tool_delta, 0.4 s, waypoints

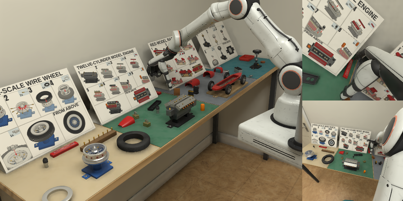R 10 573 1646, -1 100 0, -81 -1 59, 97, tips 21 -14 176, 22 147 177, 9 62 105, -14 57 94, -30 55 85. Base. Camera 641, -2 38 92, 100 5 0

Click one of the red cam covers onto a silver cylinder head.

R500544525501500498501t500500500m500500500r500500499l500500500
